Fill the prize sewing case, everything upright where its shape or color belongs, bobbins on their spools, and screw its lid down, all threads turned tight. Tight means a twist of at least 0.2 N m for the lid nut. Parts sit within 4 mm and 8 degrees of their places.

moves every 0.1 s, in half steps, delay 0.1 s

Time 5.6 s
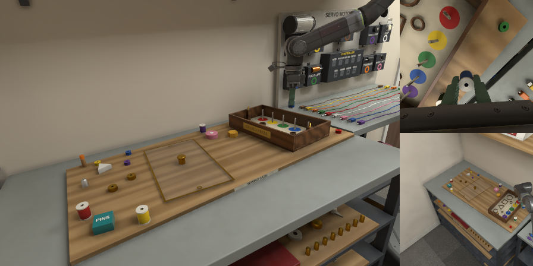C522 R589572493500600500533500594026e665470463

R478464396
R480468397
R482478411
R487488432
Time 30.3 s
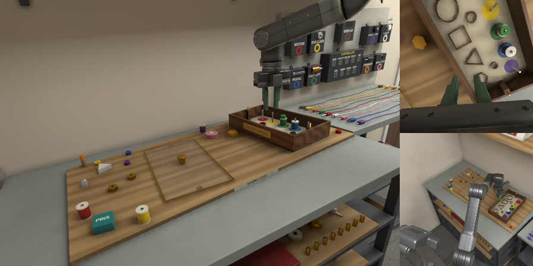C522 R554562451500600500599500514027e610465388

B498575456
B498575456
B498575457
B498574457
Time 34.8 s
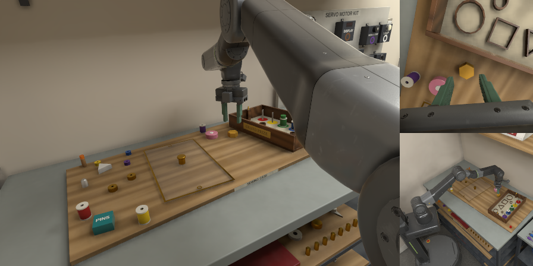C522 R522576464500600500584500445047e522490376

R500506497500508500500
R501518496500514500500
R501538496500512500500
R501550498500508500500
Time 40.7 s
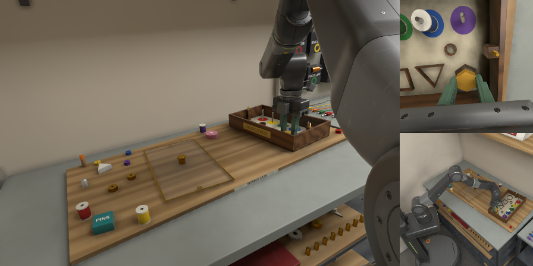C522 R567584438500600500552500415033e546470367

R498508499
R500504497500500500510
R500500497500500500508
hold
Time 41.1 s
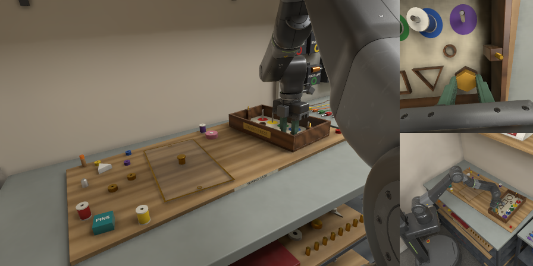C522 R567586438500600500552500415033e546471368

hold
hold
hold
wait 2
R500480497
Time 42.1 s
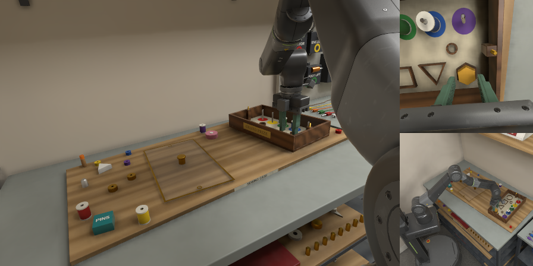C522 R567579438500600500553500415041e545467365

R432468488500484500510
R407482485500476500500
R390492483500472500500
R379498480500470500500
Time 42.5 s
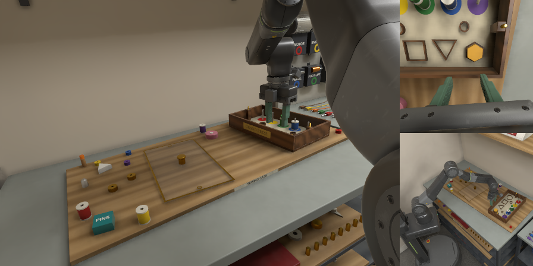C522 R553572437500600500562500422051e538461361

R377498479500470500500
R377498479500470500500
R380500478499470502500
R379500480499470502500
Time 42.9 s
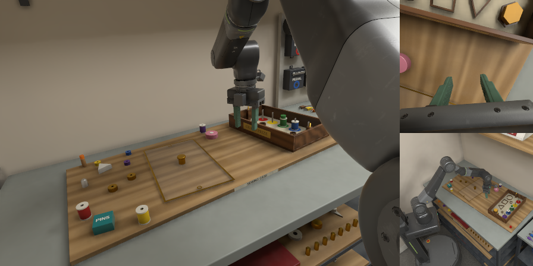C522 R526572433501600500579500438051e524459357

R379500480500470500500
R379498480502470501500
R380498478500470503500
R380500478499470502500
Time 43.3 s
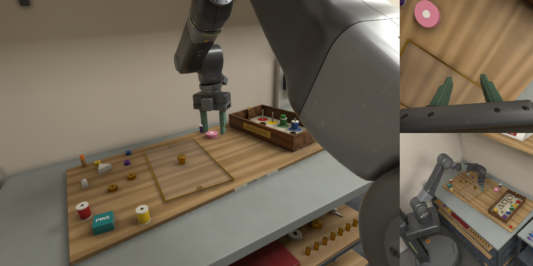C522 R499572429501600500591500458051e510459354

R379500480500470500500
R379498480500470500500
R382498480500470500500
R382500480500470503500
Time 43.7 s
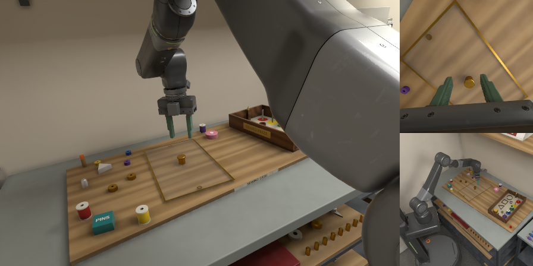C522 R472572426501600500598499479051e496463351

R380500478500470503500
R379498480500470500500
R379498480500470500500
R382498480499470502500
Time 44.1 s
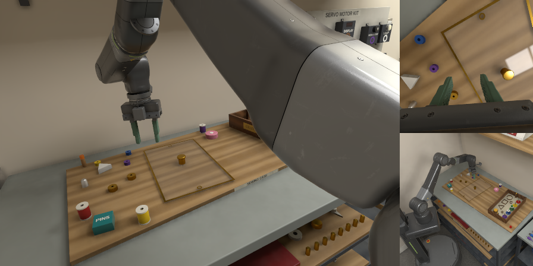C522 R445572422501600500600499502051e483471348

R384500481500470503500
R392504482502474501500
R407510483500478500500
R439516489500484500500
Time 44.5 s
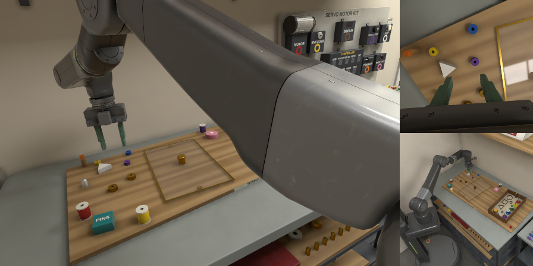C522 R420573418501600500597499524051e470484346

R472518495500492503500
R494510498500498503500
hold
hold
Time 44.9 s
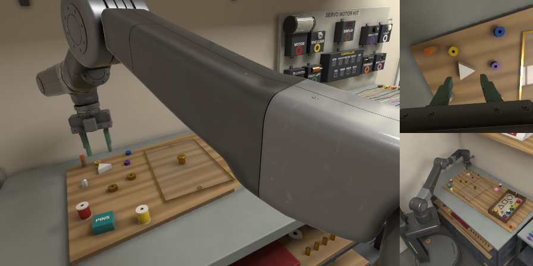C522 R411576417500600500595500531051e465493346

hold
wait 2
R507496497
hold
hold
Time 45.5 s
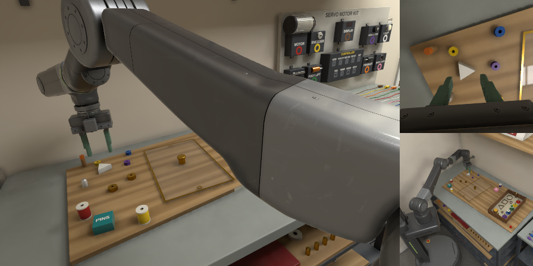C522 R411576417500600500595500531051e465492345

hold
R501510498
R504522498500502500500
R504538498
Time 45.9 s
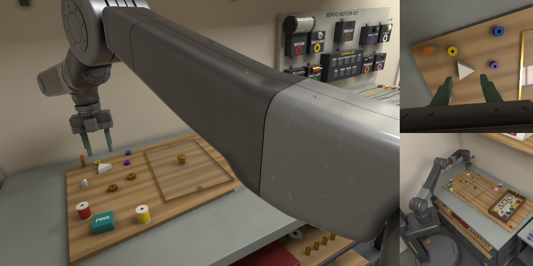C522 R411577417500600500595500531051e465492346

R504548498
R502544497
R501530498
R501512498
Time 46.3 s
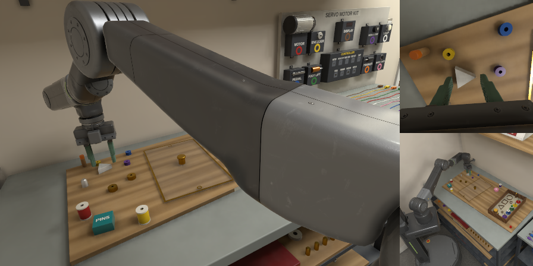C522 R412587417500600500595500530051e464497347

R503504500
hold
R502500497500500500482
R502498497
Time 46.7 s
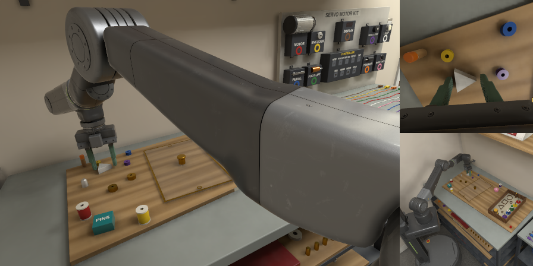C522 R412589417500600500595500530051e464498347

hold
hold
hold
R501498498
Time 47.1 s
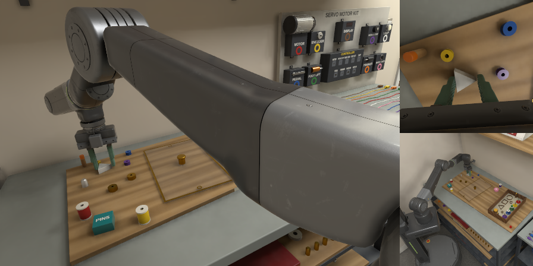C522 R412589417500600500595500530037e464498347

hold
hold
R506484499
R512470501500502500500
R537464507500506500500
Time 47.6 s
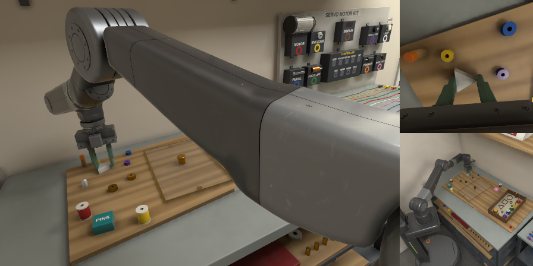C522 R412588417500600500595500530037e464497347

R566468515500510500500
R596474524500514500500
R613482527500516500500
R620486529500518500500
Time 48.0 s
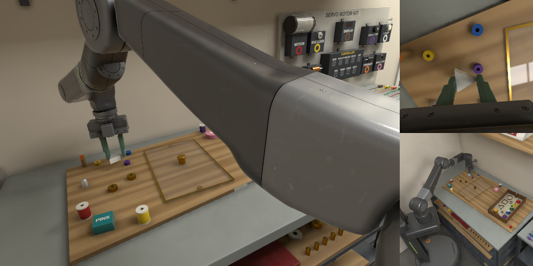C522 R425582421500600500597500524037e471486349

R620486529500518500500
R620486529501518498500
R620486529501518498500
R620488529500518500500
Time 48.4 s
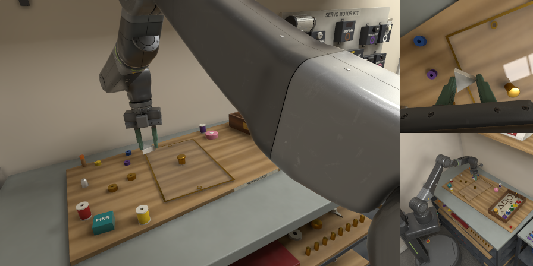C522 R451579427500600500599500510037e485475353

R620488529500520500500
R620486529500520500500
R620486529501518498500
R620488529501518498500
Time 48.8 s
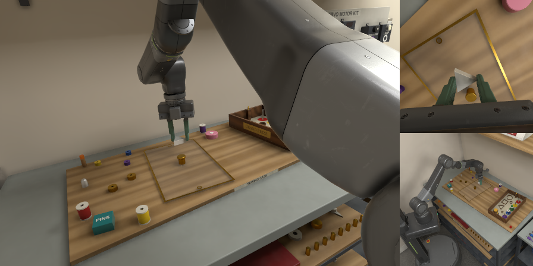C522 R477577433500600500600500496037e498469357

R620488529500518500500
R621488530500518500500
R620488529500518500500
R620486529500518500500
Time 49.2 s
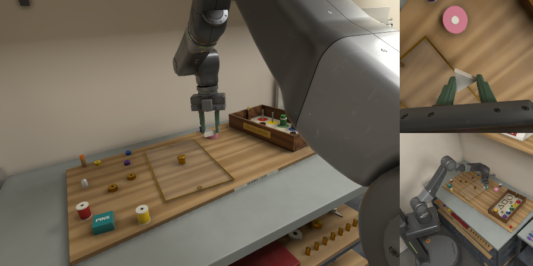C522 R503575440500600500598500482037e512467361

R620486529500518500500
R618488530501518498500
R618490530501518498500
R620488529500518500500
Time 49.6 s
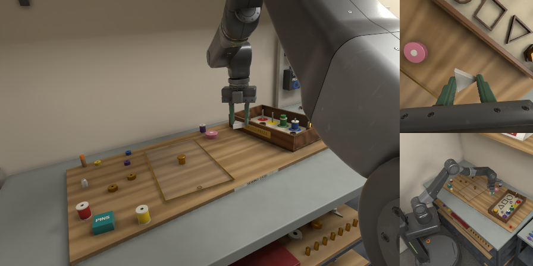C522 R529572446500600500595500469037e526468365

R615490528500518500500
R600498525501516498500
R582510519501512498500
R555528512500508500500
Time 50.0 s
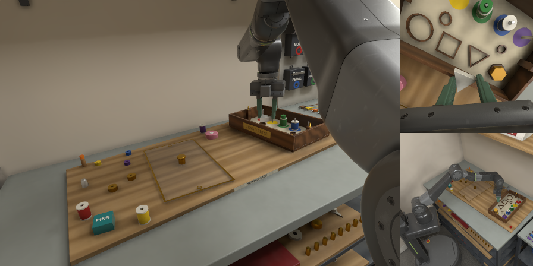C522 R554571452500600500590500456037e539473369

R533544506500504500500
R513546502
R504540501501502498500
R500524497
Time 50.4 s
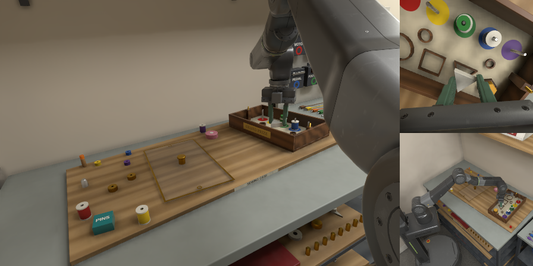C522 R562579454500600500588500453037e543479373

hold
hold
R498498499
R498500499
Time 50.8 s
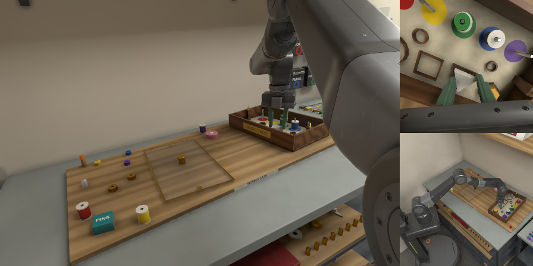C522 R562582454500600500588500452037e543481374

R498504499
R500510497
R500514497
R500514497
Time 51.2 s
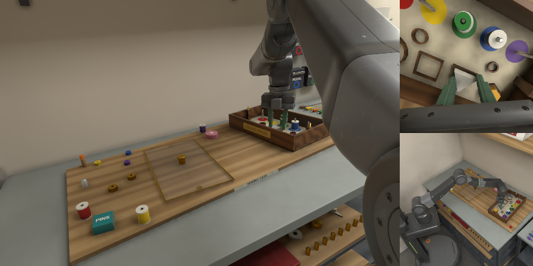C522 R562584454500600500588500452037e543482374

R498508499
R498504499500498500510
R500500497500498500508
hold
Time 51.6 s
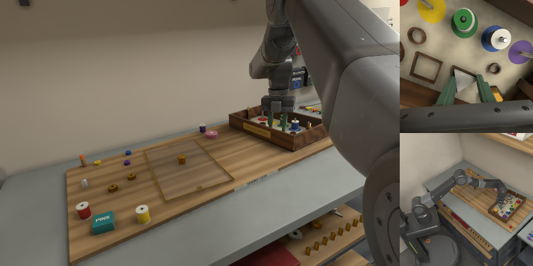C522 R562586454500600500588500453037e543483375

hold
hold
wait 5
R498500499
R497500498
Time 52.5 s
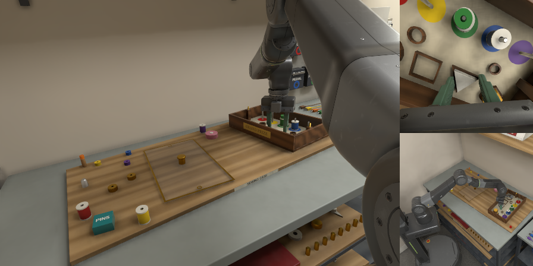C522 R562586454500600500588500453045e543483375

hold
hold
hold
R501480498
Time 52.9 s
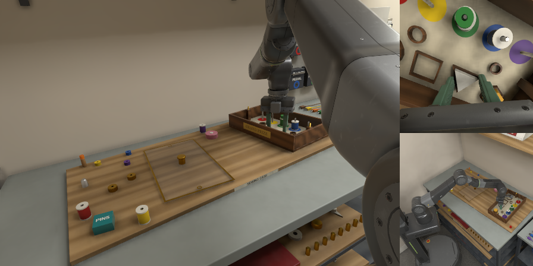C522 R562586454500600500588500453045e543483375

R498460499
R494444498
R483442496500498500500
R460450494502492501500
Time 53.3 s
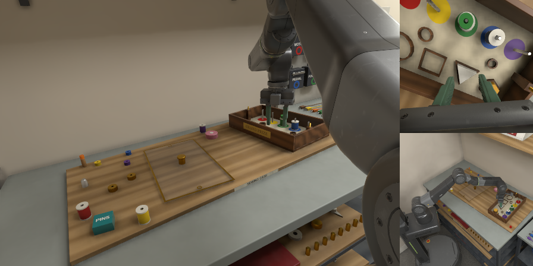C522 R561578454500600500588500453045e542479373

R435466491503488500496
R411482491501484498500
R393492488501480498495
R384498486503478500500
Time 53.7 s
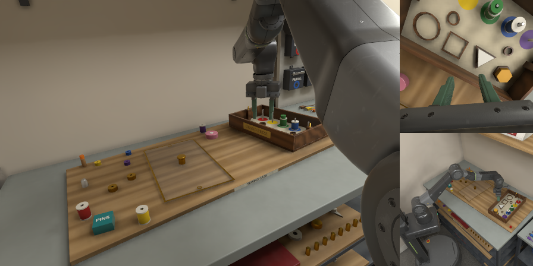C522 R545571453501600501593500462045e535473369

R382498487506476499500
R380498486506476499500
R380500486503478500500
R383500485503478500500
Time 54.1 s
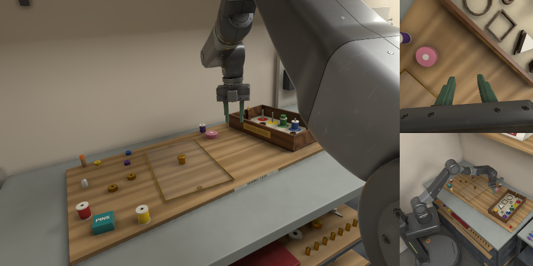C522 R519571451501600505598500479040e522470366

R382500487504478501500
R382498487503478502500
R382498487502476501500
R382500487503476500500
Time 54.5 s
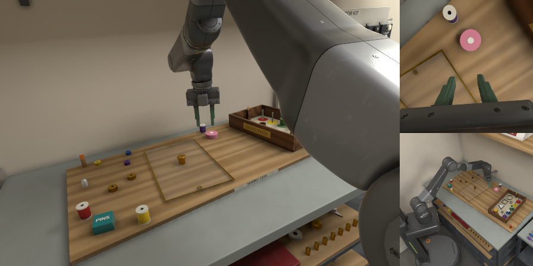C522 R493572448500600507600500496040e508471363

R382498487504478501500
R383498485503478502500
R383498485503478502500
R382500487504478501500
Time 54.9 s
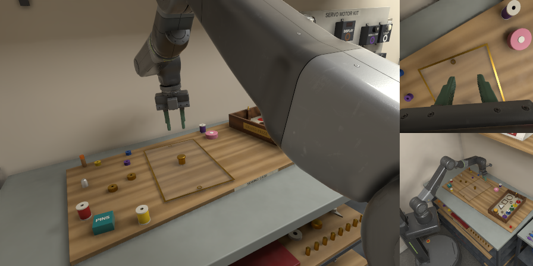C522 R466572446499600509599500514040e495476360

R382498487504476501500
R383498485503476502500
R384500486503478502500
R395504489503480502500
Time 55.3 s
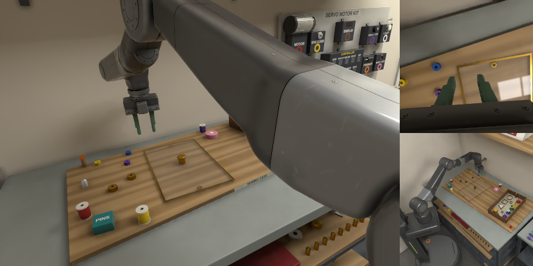C522 R440572444497599511595499531040e482486357

R412510489503482502500
R444514492503488502500
R475518494
R494512498
